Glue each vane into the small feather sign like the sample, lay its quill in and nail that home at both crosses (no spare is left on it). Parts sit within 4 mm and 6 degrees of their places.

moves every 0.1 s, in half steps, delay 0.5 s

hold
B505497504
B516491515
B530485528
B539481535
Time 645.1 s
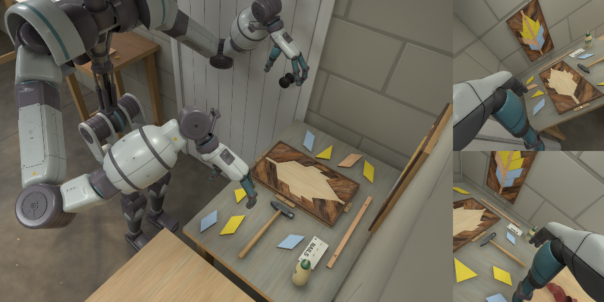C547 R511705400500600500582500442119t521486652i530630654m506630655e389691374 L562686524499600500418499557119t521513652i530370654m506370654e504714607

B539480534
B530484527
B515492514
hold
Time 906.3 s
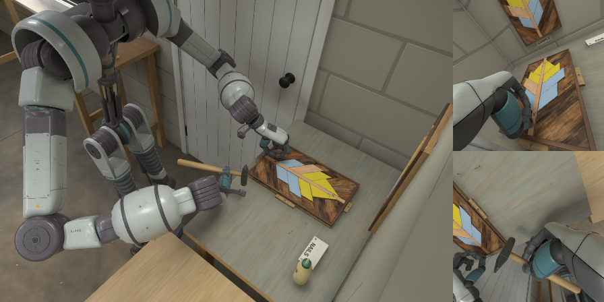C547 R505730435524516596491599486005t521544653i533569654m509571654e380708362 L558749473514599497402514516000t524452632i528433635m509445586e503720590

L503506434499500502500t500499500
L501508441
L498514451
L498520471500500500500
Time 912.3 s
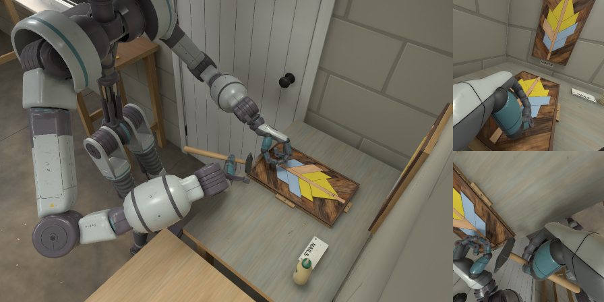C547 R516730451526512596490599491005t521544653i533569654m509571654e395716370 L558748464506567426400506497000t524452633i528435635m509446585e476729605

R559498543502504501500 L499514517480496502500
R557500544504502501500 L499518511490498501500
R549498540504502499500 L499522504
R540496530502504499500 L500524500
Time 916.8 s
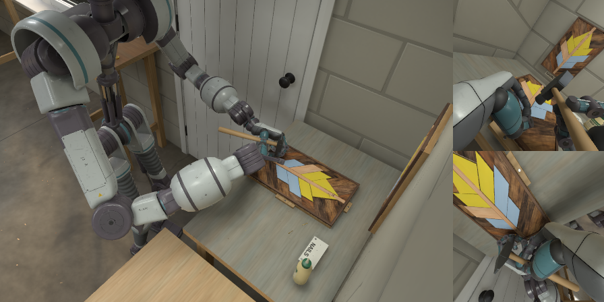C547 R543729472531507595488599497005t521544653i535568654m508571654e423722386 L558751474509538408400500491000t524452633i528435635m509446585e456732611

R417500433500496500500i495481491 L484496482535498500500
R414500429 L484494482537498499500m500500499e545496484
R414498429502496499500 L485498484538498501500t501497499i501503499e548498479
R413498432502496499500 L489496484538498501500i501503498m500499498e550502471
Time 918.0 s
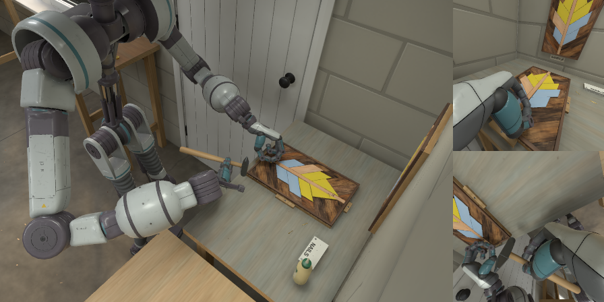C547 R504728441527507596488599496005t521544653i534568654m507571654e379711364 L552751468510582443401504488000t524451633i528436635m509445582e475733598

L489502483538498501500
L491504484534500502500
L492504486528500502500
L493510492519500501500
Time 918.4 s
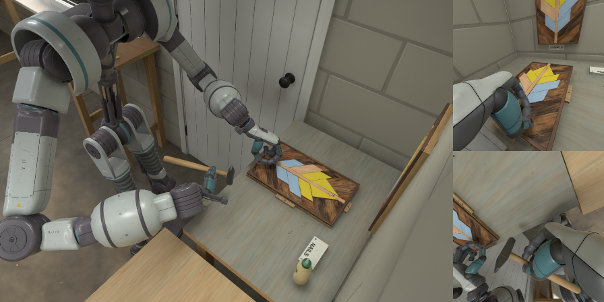C547 R495728434526507596488599496005t521544653i534568654m507571654e371707362 L549752466511594468401508489000t524451633i528436635m509445581e484735585

Ri496480490m500489495 L494518495
L498524499t501498499i501502498
L499524498m500500502
L499516498m500501503
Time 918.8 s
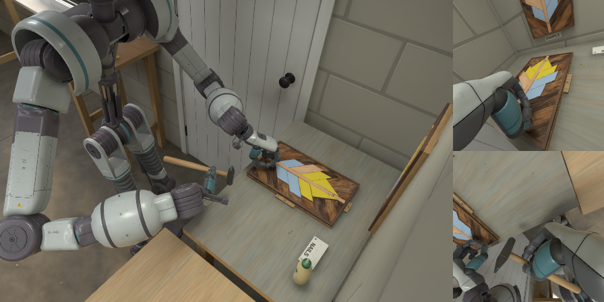C547 R496729434526507596488599496005t521544653i534568654m507571654e372708362 L547753463510599493401509490000t524451633i528436635m509445581e491735571

L499504498500500500500i500501499e504498501
Lm500500502e506496500
hold
hold
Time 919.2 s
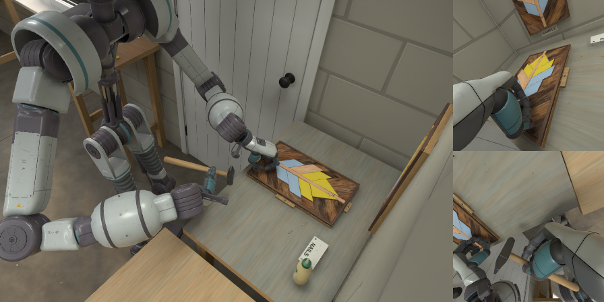C547 R496729434526507596488599496005t521544653i535567653m508571654e372708362 L546757463510600499401510491000t524452633i528436635m509445581e490736570

Lt501500500i499499500m500500502
Lt500504500i499494500m500501506
Lt500507500i499491500m500500503
Li499492500m500500503
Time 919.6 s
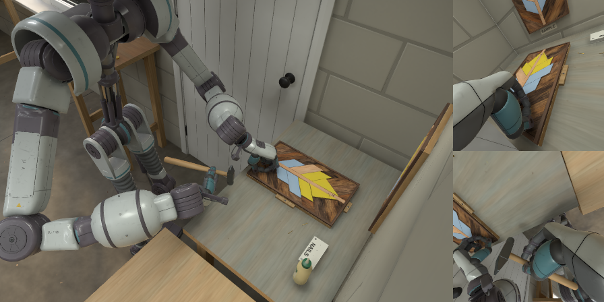C547 R496728434526507596488599496005t521544653i535567653m508571654e372707362 L546758462510600499401510491000t524451633i528435635m509445584e491735570

Lm500500503
Lm500500504
hold
Lt500500501
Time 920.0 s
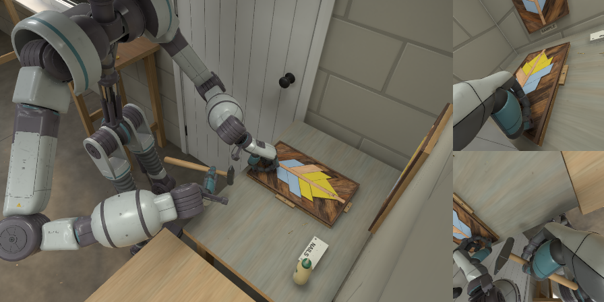C547 R496729434526507596488599496005t521544653i535567653m508571654e372708362 L546758462510600499401510491000t524454633i527431635m509446589e491735570

hold
hold
L500494500
L499486502
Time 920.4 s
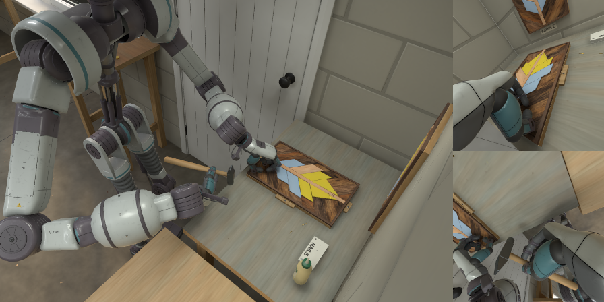C547 R496729434526507596488599496005t521544653i535567653m508571654e372708362 L546758462510600499401510491003t524458633i527425635m509446593e491735570

L498480509
L499478517
L500478521
L499480519
L499486511
hold
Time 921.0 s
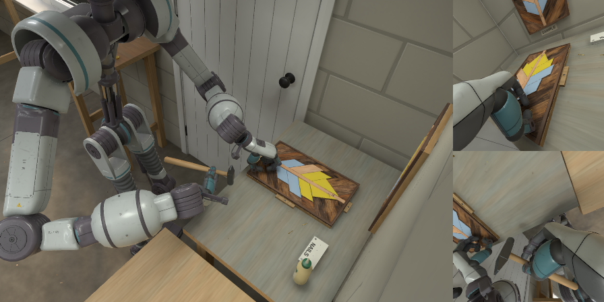C547 R496728434526507596488599496005t521544653i535567653m508571654e372708362 L546755463510600499401510491003t524458633i527425635m509446593e491735570

hold
hold
L502514487500506500500
L503528476500510500500
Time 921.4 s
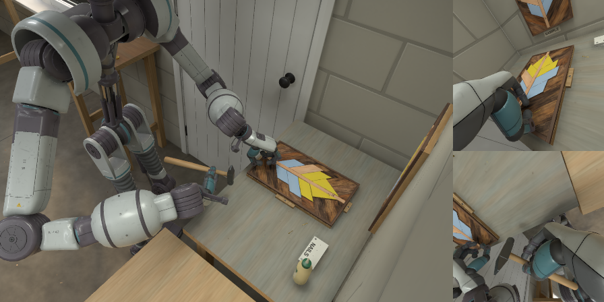C547 R496728434526507596488599496005t521544653i535567653m508571654e372708362 L546751467510600499401510491003t524458633i527425635m509446593e491734573

L502530479500510500500
L501522489e501498504
L499518498
L500514500
L500508500
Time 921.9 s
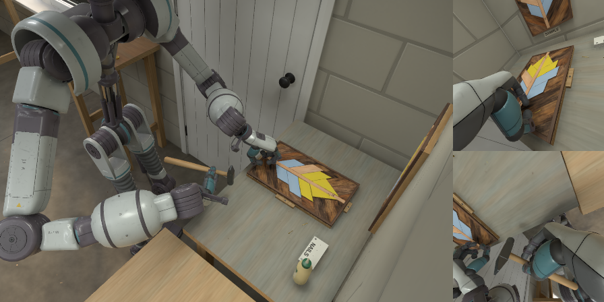C547 R496728434526507596488599496005t521544653i535567653m508571654e372708362 L546753465510600499401510494003t524458633i527425635m509446593e491734572

hold
hold
Rt507532487i494480491m500488494 L500504500t500499500i500502500
Lt500496500i500505500
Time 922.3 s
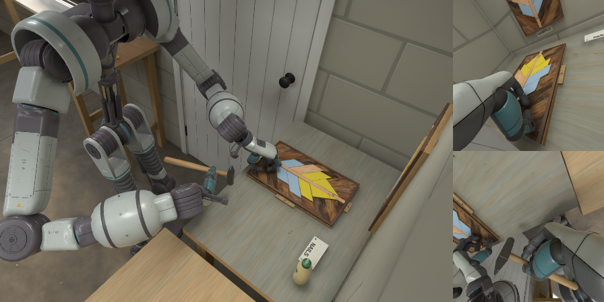C547 R496728434526507596488599496005t521544653i535567653m508571654e372707362 L546758463510600499401510497002t524458633i527425635m509446593e491734573

hold
Li501505500
Rm498486493 Lt501498501i501505500
Lt500498501i500505500
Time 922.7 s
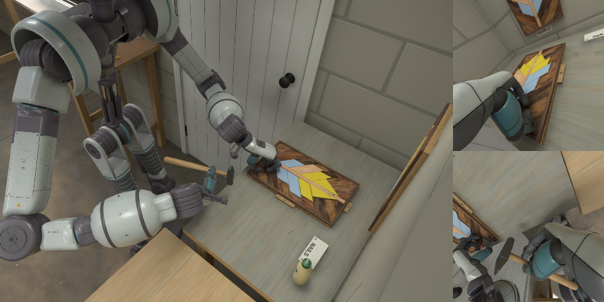C547 R496729434526507596488599496005t521544653i535567653m508571654e371708362 L546758463510600498401509497002t524458633i527425635m509446593e491734573

Lt500497501i500503500
Lt500497500
Lt500496500
Lt500500499i500502499
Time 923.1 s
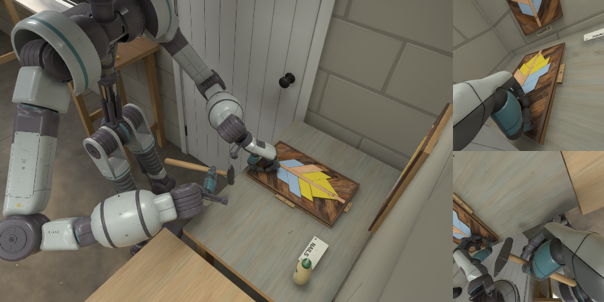C547 R496729434526507596488599496005t522543653i537566653m510572654e372708362 L546758463510600498401509497000t524454632i527431635m509446593e491734573

Rt508533486i492480490m499487494 Lt501498498i501504498m500500496
Lt501498499
Lm500500496
Lm500500496
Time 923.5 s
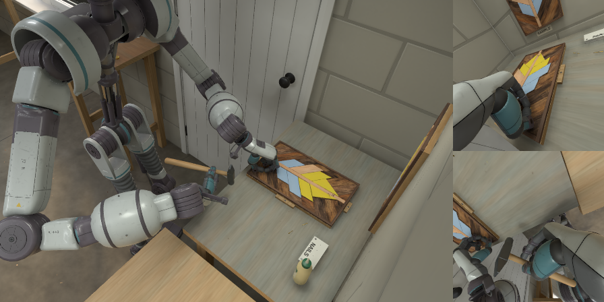C547 R496729434526507596488599496005t522543653i537566653m509572654e372708362 L546758463510600498401510497000t524451633i528434635m509446593e491734573

Lm500500496
Lm500500496
Lm500500496
Lm500500496
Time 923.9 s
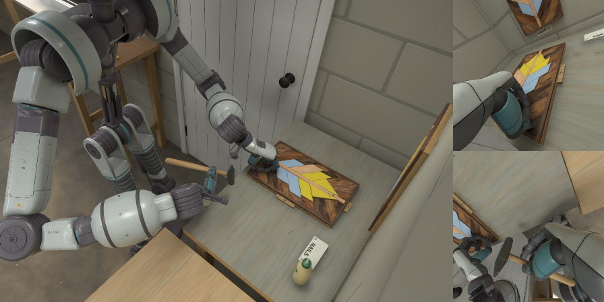C547 R496729434526507596488599496005t523543653i538566653m510572654e372708362 L546759463510600498401510497000t524451632i528435635m509446589e491734573

Lm500499497
hold
Ri490480490 L500498500
L500496500
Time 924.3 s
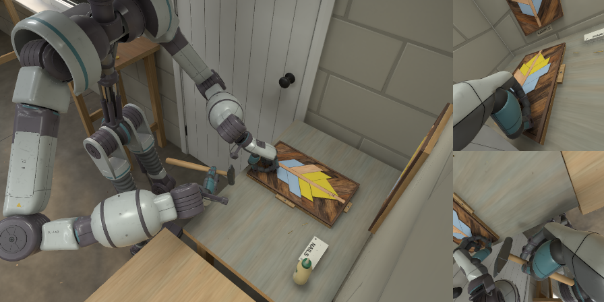C547 R496728434526507596488599496005t523543653i539566653m510572654e372707362 L546759463510600498401510497000t524451632i528435635m509445584e491734573

L500492500
L500488500
Rt508534485i489480489 L500486500
L500486500
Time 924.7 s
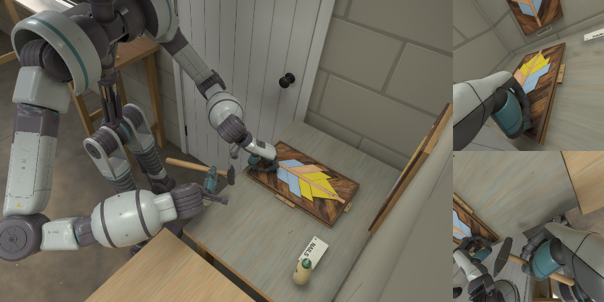C547 R496729434526507596488599496005t523543653i539566653m510572654e372708362 L546758463510600498401510497000t524451633i528435635m509445581e491734573

L500488500
L500492500
Rt501527487i497488495m499490495
Rt502527487 Lt500499500i500502500m500500501
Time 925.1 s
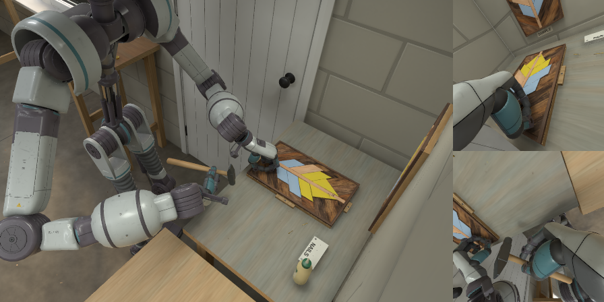C547 R496728434526507596488599496005t523543653i538566653m510572654e372707362 L546756463510600498401510497000t524451633i528435635m509444581e492734572

R500502500t498493503i501506502m501508505 Lm500501503
Rt498496503i501501502m501505505 Lt500499499i500501499m500501503
Rt499498503m501503505 L500498500m500501503
Rt499502501i500497501m500499502
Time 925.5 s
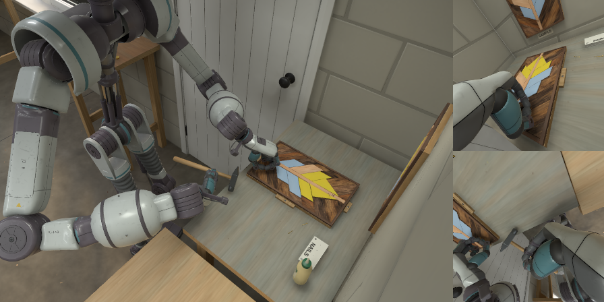C547 R496728434526506596488599496000t523553650i533563652m508561649e372707362 L546754463510600498401510497000t524451633i528435635m509444581e492734572

Rt501514495i498494497m499494497
Rt502523491i497489495m499489494
Rt504529487i497486494m498486492
Rt503525490i497488496m499488494
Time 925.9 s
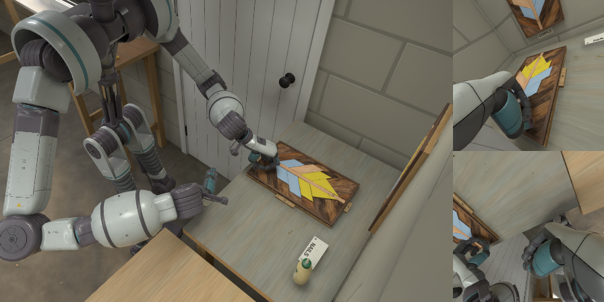C547 R496729434526506596488599496000t521549653i534566655m509566654e371708362 L546754463510600498401510497000t524452633i528435635m509446584e492734572

Rt502516493i498492497m499492496
Rt501506497i499496498m500498499 Lt501497499i501503499
Rt500499500i500500499m499502501 Li501504499m500499499
Rt500499500i500501500 Lm500499497
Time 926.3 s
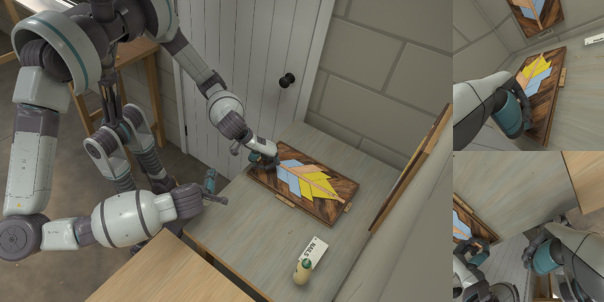C547 R496729434526506596488599496000t521555652i534564654m508563654e371708362 L546754463510600498401510497000t524452633i528435635m509446585e492734572

Rm500502501
Rt516507498i504516504m500510504 Lm500500498
Rt544522488i509555502m502539509 Lt500497499
Rt555539471i509587484m502586499 Li500503498m500500499
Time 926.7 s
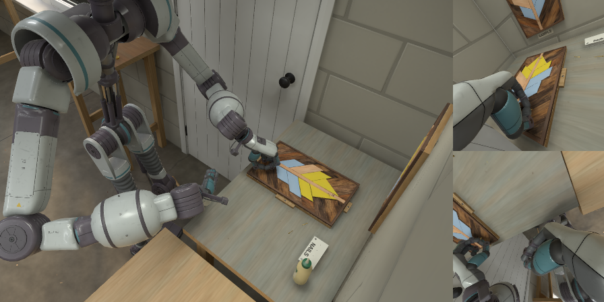C547 R496729434526506596488599496000t522554652i535564654m508563654e371708362 L546754463510600498401510497000t524451632i528436635m509446584e492734572

Rt540551455i500587463m498601478
Rt507553450i496556463m496578465
Rt494536466i495527475m497538473
Rt495517482i497507493m499513487 Li501502499
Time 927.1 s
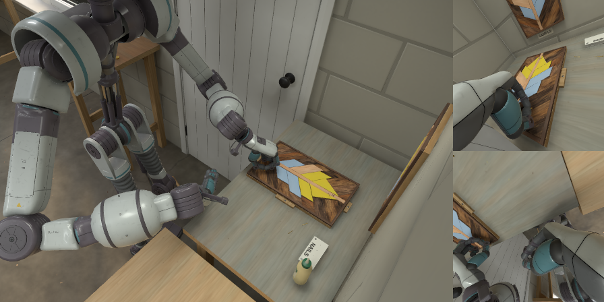C547 R496729434526506596488599496002t542561650i540588659m508579660e371708362 L546754463510600498401510497000t524451633i528436635m509445582e492734572

Rt498502499i493487512m500494504
Rt498482512i488451531m499443526 Lt501498499
Rt487464518i489411532m500388505
Rt472450511i495405514m502388458 Li500502498
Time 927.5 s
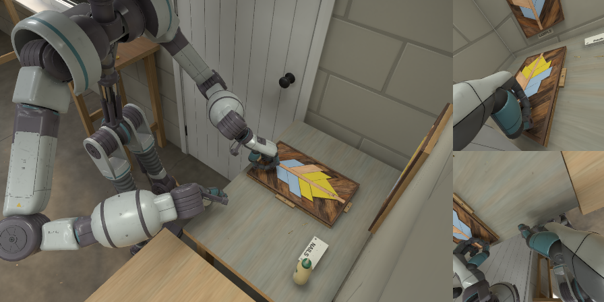C547 R496729434526507596488599496036t578622595i539673624m506684632e371708362 L546754463510600498401510497000t524451633i528436635m509445581e492734572

Rt461450497i499440500m504433439 Li500501498
Rt470464492i500474496m502481459
Rt484483494
Rt493495495 Lt500499499
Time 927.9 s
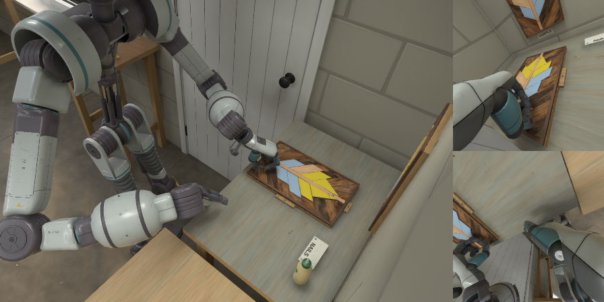C547 R496729434526506596488599497000t571609605i527625655m505621655e371708362 L546754463510600498401510497000t524451633i529436636m509445581e492734572

R501500498498498499500t498498498i500498500
R510496491496492493500t498498498i500498499 Lt500498499
R522494481495488485500i501497499
R529492472494484479500i501496499 Li500503499
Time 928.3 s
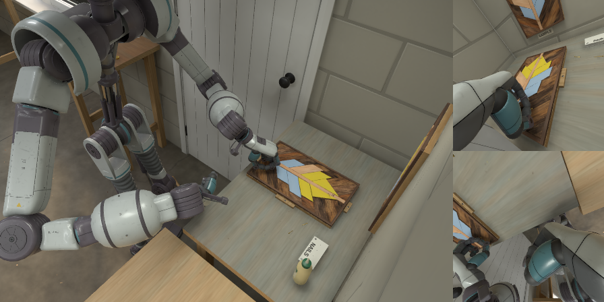C547 R496729434526507596488599496000t533558602i525566655m508555594e371708362 L546754463510600498401510497000t524451632i528435635m509445581e492734572

R533490469492480473500i500499500
R536488468490478472500i500499500 Li500503499
R535488469490478472500 Lt501497500
R535488469490478474500
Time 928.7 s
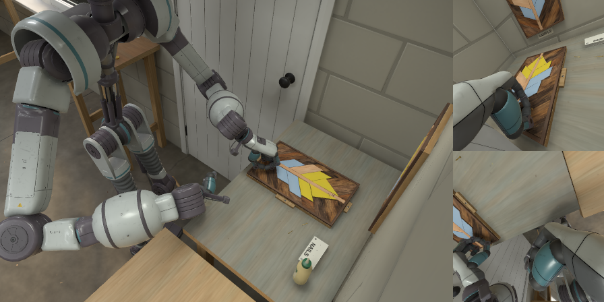C547 R498728432521507597494600494000t530555600i526561654m508555594e374708362 L546754463510600498401510497000t524451632i528435635m509445581e492734572

R535490469492478473500 Lt501497499
R535490471491480471500 Li501503499
R536492475491480471500i500499500
R536492481490480474500
